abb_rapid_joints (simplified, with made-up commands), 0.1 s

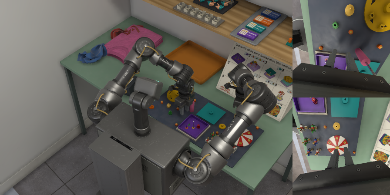R joints 120 14 -127 83 -64 32 -122, 596 -179 157, 0 0 -100, 98 17 0, 18. L joints 112 8 -124 100 -56 16 80, 515 97 60, 0 0 -100, 98 -17 0, 30. Torso joints 626. Base. Camera -653 -635 1566, 53 46 -71, 61 -79 -5
T_ROB_R: MoveAbsJ [119.9,13.6,-127.1,83.3,-64.1,31.9,-122.5], v10, fine, tool0;
T_ROB_R: g_MoveTo 17.8;
T_ROB_L: MoveAbsJ [112.1,8.4,-124.1,100.1,-56.3,16.5,80.1], v10, fine, tool0;
T_ROB_L: g_MoveTo 30.2;
Set_torso [625.8];
Set_base [0.0,0.0,0.0];

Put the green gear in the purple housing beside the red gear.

T_ROB_R: MoveAbsJ [119.9,13.6,-127.1,83.4,-64.1,31.9,-122.4], v10, fine, tool0;
T_ROB_L: MoveAbsJ [112.5,10.3,-124.5,102.3,-56.1,15.6,78.4], v100, fine, tool0;
